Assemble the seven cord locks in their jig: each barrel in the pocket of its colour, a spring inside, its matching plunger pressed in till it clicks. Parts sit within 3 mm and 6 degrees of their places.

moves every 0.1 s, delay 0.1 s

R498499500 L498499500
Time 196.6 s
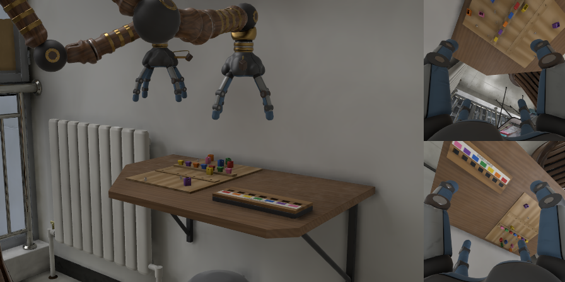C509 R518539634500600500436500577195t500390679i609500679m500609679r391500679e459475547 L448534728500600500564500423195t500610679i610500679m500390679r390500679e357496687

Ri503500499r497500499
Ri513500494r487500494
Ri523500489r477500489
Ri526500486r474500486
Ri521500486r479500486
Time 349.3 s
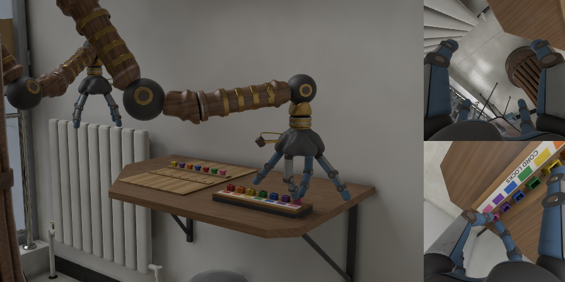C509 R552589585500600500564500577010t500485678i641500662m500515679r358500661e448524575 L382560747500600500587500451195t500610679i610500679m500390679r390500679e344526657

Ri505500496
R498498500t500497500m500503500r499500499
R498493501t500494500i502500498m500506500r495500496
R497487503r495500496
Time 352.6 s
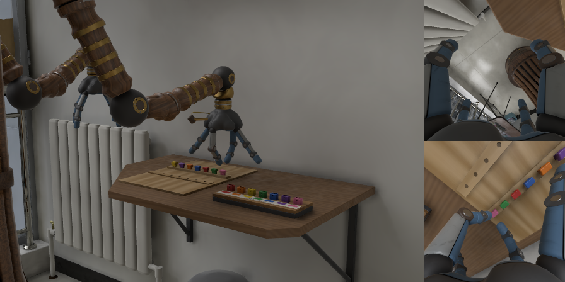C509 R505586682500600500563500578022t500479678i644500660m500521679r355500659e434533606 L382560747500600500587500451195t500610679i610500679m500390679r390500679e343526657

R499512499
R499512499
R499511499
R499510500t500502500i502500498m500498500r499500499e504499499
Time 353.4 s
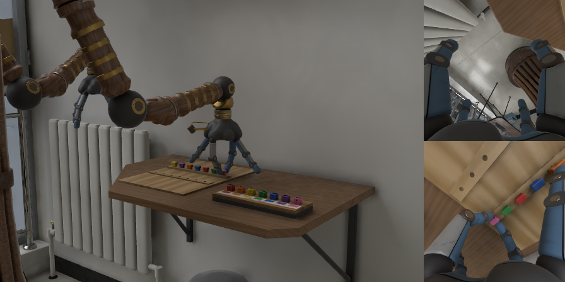C509 R505594681500600500563500578014t500483678i643500661m500517679r356500660e433533605 L382560747500600500587500451195t500610679i610500679m500390679r390500679e343526657

Rt500504500m500495500
Rt500501499i503500497m500496498r498500498
Ri501500499r501500500
Rr501500501
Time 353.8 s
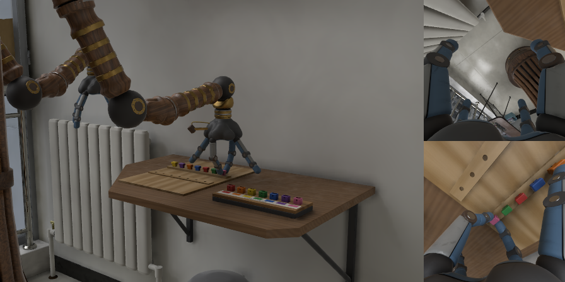C509 R505594681500600500563500578012t500483679i641500662m500515679r358500661e433533605 L382560747500600500587500451195t500610679i610500679m500390679r390500679e343526657

R499498500i500500499m500498498
R498492500
R499484498i501500499r500500499
R503473491
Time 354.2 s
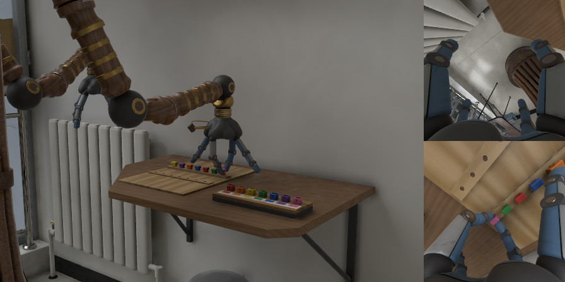C509 R504592681500600500563500578012t500483679i637500665m500515679r358500662e433533605 L383560747500600500587500451195t500610679i610500679m500390679r390500679e343526657

R509466481
R516472468m500498499r503500503
R521482457
R523491452
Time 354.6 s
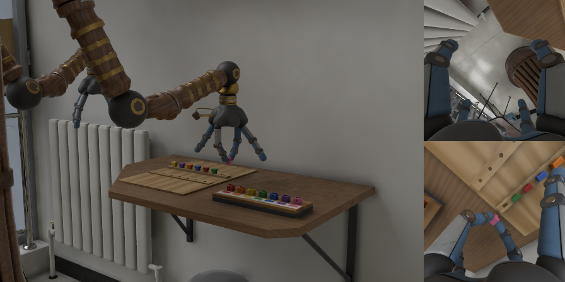C509 R510581671501600501563499578012t500483679i637500666m500515679r360500663e434533602 L382560747500600500587500451195t500610679i610500679m500390679r390500679e343526657

R524497451r500500499
R525499451r497500498e506498484
R525499451r498500499e508497483
R524499450t500502499r502500501
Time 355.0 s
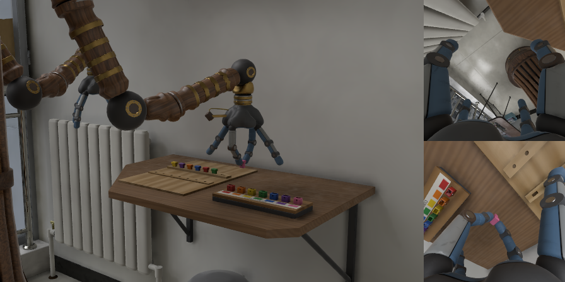C509 R521580650500600501563499578012t500483679i637500666m500515679r361500663e434533596 L382560747500600500587500451195t500610679i610500679m500390679r390500679e344526657

R524499450r501500500
R524498451
R525498451
R525499451
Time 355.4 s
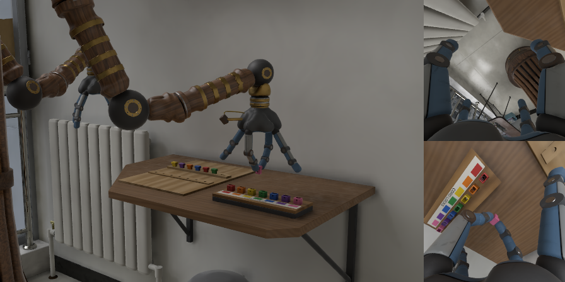C509 R533580625500600501563499578012t500483679i637500666m500515679r366500668e437532588 L382560747500600500587500451195t500610679i610500679m500390679r390500679e344526657

R525499450
R524499451e516489481
R524498451
R523498453
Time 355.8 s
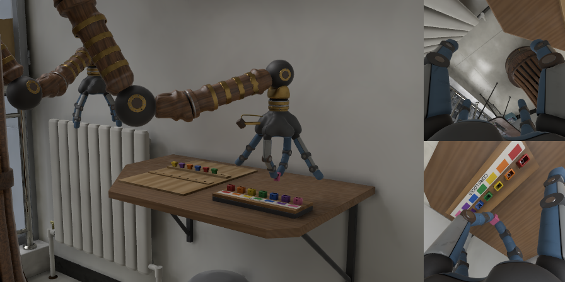C509 R542580606500600501563500578012t500483679i637500666m500515679r366500668e442529582 L382560747500600500587500451195t500610679i610500679m500390679r390500679e344526657

R521500457
R517502463
R513505473
R507506484
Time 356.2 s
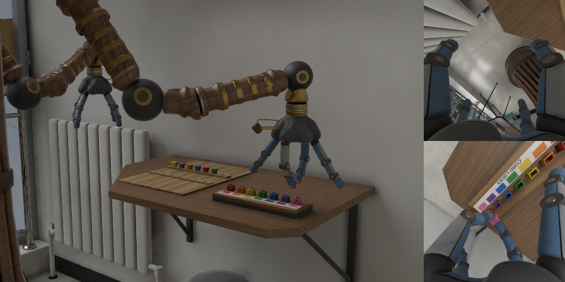C509 R551581588500600501563500578012t500483679i637500666m500515679r366500668e448524575 L382560747500600500587500451195t500610679i610500679m500390679r390500679e343526657

R502506494
R499503499
R498501500
hold
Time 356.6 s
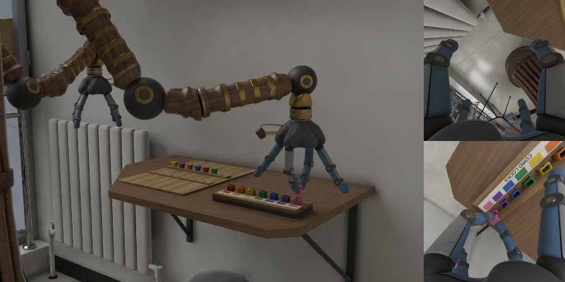C509 R553584586500600500563500578012t500483679i637500666m500515679r366500668e449523574 L382560747500600500587500451195t500610679i610500679m500390679r390500679e343526657

hold
hold
R499501500499500501500
R499503500
R499504500499500501500
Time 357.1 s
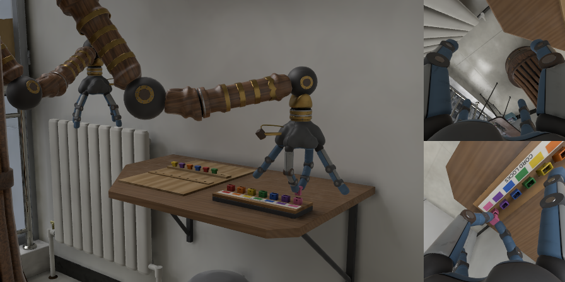C509 R552584586499600499563501578012t500483679i637500666m500515679r366500668e449523574 L382560747500600500587500451195t500610679i610500679m500390679r390500679e343526657

R499503499
R499503499
R499503500
hold
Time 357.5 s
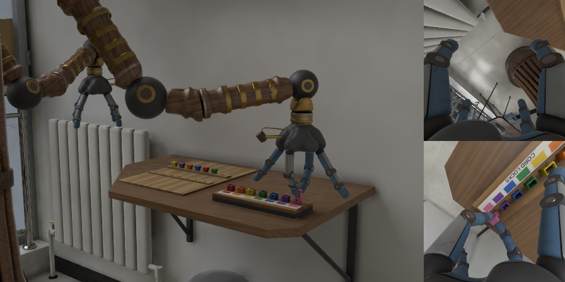C509 R553587585498600499563502578012t500483679i637500666m500515679r366500668e450523574 L382560747500600500587500451195t500610679i610500679m500390679r390500679e343526657

R499500500
hold
hold
R498498499
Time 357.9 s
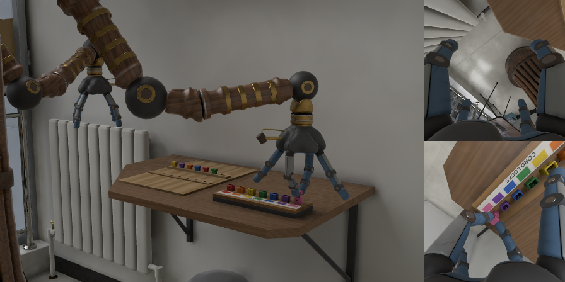C509 R553587586498600499563502578012t500483679i637500666m500515679r366500668e450523574 L382560747500600500587500451195t500610679i610500679m500390679r390500679e343526657

hold
hold
R499501500m500499500r495500496
R499503500t500501500i501500499r498500498
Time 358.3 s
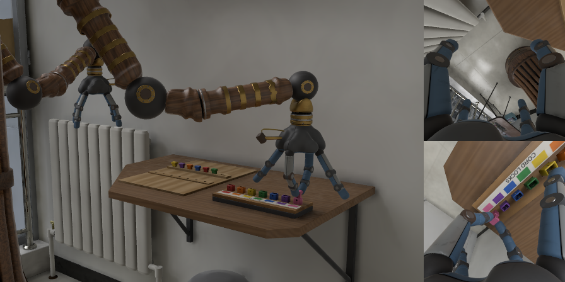C509 R553588585499600499563502578012t500484679i637500666m500516679r366500668e450523574 L382560747500600500587500451195t500610679i610500679m500390679r390500679e343526657

R499502499t500499500i501500500m500500499r499500500
Rt500498500i501500500m500501499
Rt500497500m500502500r498500499
Rt500497500m500503500r500500501
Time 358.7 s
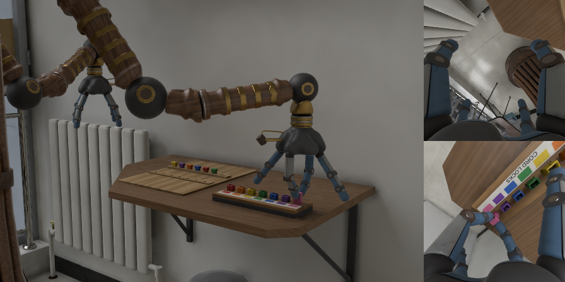C509 R553588585498600499563502578014t500482679i637500665m500516678r367500668e450523574 L382560747500600500587500451195t500610679i610500679m500390679r390500679e343526657

Rt500497500i503500498m500504500r496500497
Ri506500495m500504500r493500495
R498495500i507500494r489500492
R498489501i506500495r494500495
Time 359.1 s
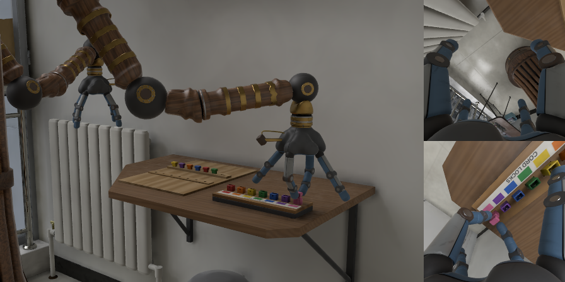C509 R553588585499600499563502578022t500479679i640500663m500520678r363500665e450523574 L382560747500600500587500451195t500610679i610500679m500390679r390500679e343526657

R492484509i504500496r494500495
R484483521
R476487533i501500499e487510509
R470493540i505500496r496500496e484512512
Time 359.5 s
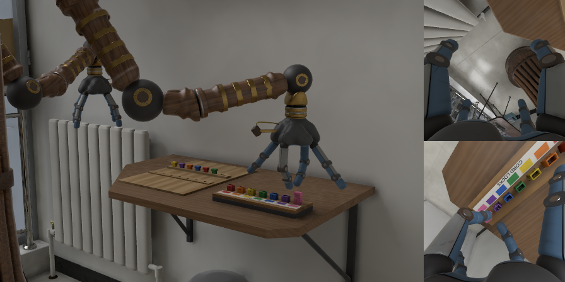C509 R547582594499600499563502577023t500479679i642500661m500521679r356500660e446526577 L382560747500600500587500451195t500610679i610500679m500390679r390500679e343526657

R468497543i505500496e482512515
R468499544i502500498e482511516
R468500543r496500496
R468500542i501500499
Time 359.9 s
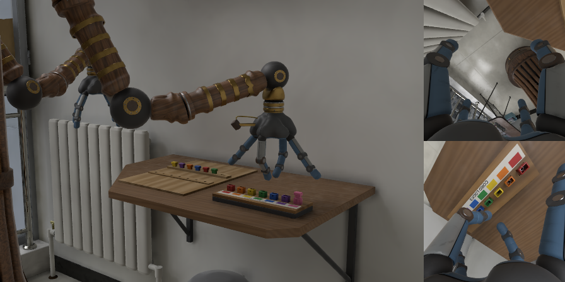C509 R534581613499600498563502577023t500479679i644500660m500521679r358500661e436532584 L382560747500600500587500451195t500610679i610500679m500390679r390500679e344526657

R468499543i503500497
R468499543
R469499543
R469499543
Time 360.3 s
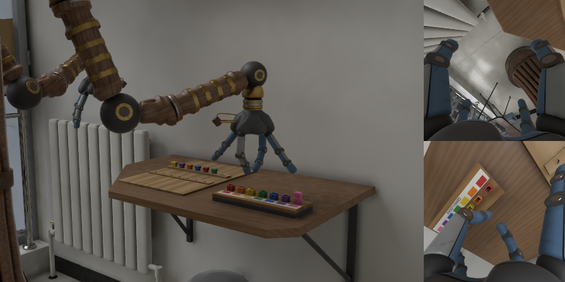C509 R523581630499600498563502577023t500479679i644500660m500521679r357500661e431534589 L382560747500600500587500451195t500610679i610500679m500390679r390500679e344526657

R468500543501500500500
R468500542e491503509
R468499543
R469499542
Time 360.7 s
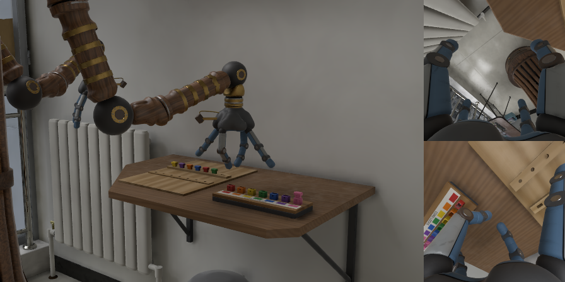C509 R508581652499600499563501577023t500479679i644500660m500521679r357500661e424537596 L382560747500600500587500451195t500610679i610500679m500390679r390500679e343526657

R469499543
R468499543
R468499543
R468499542501500499500
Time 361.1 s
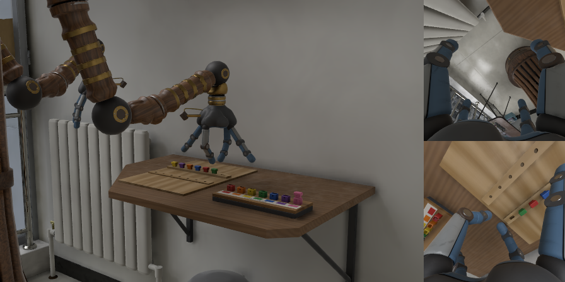C509 R495581671499600499563502577023t500479679i644500660m500521679r357500661e423537601 L382560747500600500587500451195t500610679i610500679m500390679r390500679e343526657

R469499542
R468499543e509497511
R469498543
R469498542
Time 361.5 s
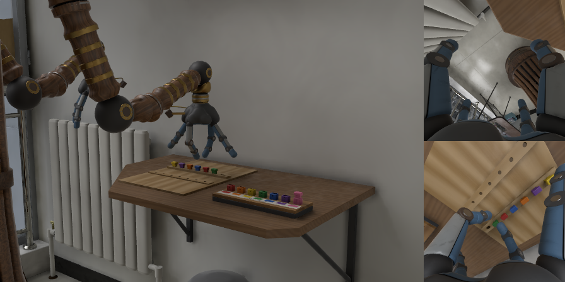C509 R484581688500600499564501577023t500479679i644500660m500521679r357500661e424537605 L382560747500600500587500451195t500610679i610500679m500390679r390500679e343526657

R470500541
R471501539
R475502533
R481505525
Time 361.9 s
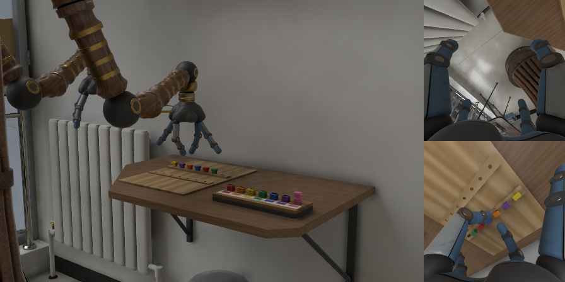C509 R470582707500600499564501577023t500479679i644500660m500521679r357500661e429534615 L382560747500600500587500451195t500610679i610500679m500390679r390500679e344526657

R488507516
R494507507
R498505501
R499502499
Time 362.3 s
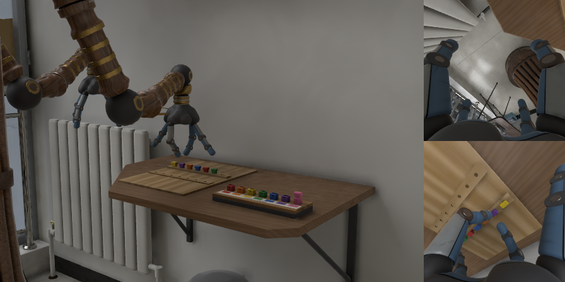C509 R468585712500600499563501577023t500479679i644500660m500521679r357500661e429533617 L382560747500600500587500451195t500610679i610500679m500390679r390500679e343526657

R499500499501500500500
hold
hold
R499499500
R498503499
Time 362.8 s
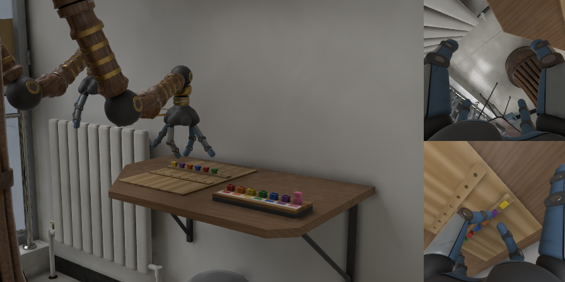C509 R468586712500600500563500577023t500479679i644500660m500521679r357500661e429533617 L382560747500600500587500451195t500610679i610500679m500390679r390500679e344526657

R498508499
R498512499
R499513499
R499512499e502499499
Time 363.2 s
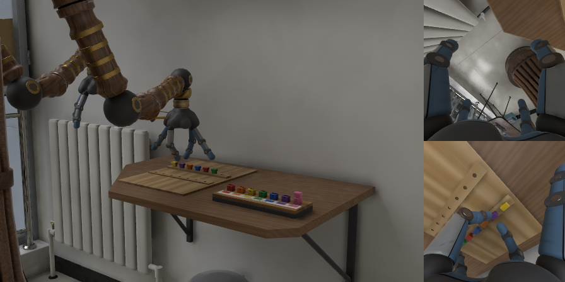C509 R467589712500600500563500577023t500479679i644500660m500521679r357500661e428534616 L382560747500600500587500451195t500610679i610500679m500390679r390500679e344526657

R499510499t500502500i502500498m500498500r497500497
R499506499t500505500m500496500
R498502500m500496500
Rt500505500i503500497m500495500
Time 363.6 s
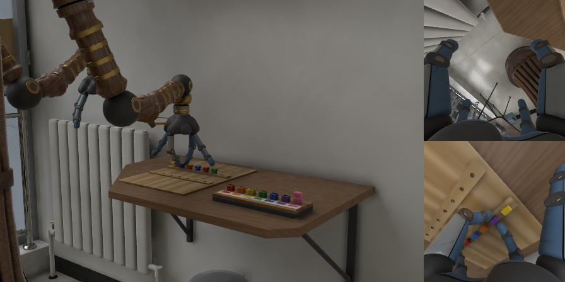C509 R467594711500600500563500577019t500481679i643500661m500520679r358500661e427534616 L382560747500600500587500451195t500610679i610500679m500390679r390500679e343526657

Rt500505500m500495500
R499499499t500505500m500495500
Rt500501499i503500497m500497498r497500497
Ri501500499r498500499
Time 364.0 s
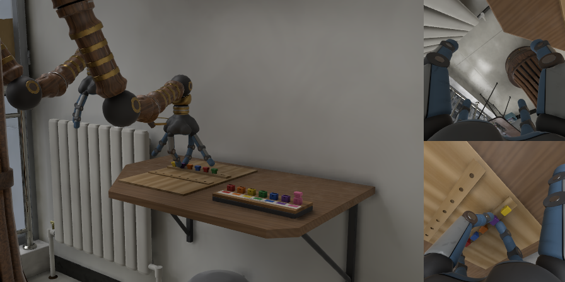C509 R467594712500600500563500577011t500486680i642500661m500517680r358500661e427534616 L382560747500600500587500451195t500610679i610500679m500390679r390500679e343526657

Rt500501498r499500499
R499498500i501500499
R499492499i501500499r502500502
R500484498i501500499r504500503
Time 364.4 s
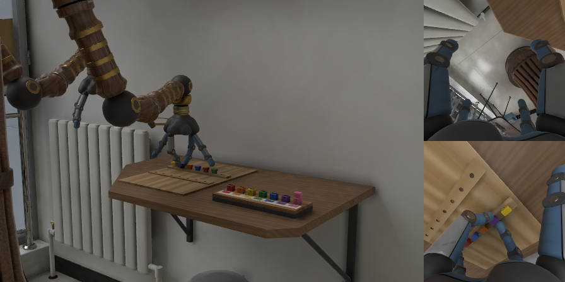C509 R467594712500600500563500577012t500485679i640500663m500516679r358500661e427534616 L382560747500600500587500451195t500610679i610500679m500390679r390500679e343526657

R504474491
R510467483r501500501
R518472471r502500501
R525482461
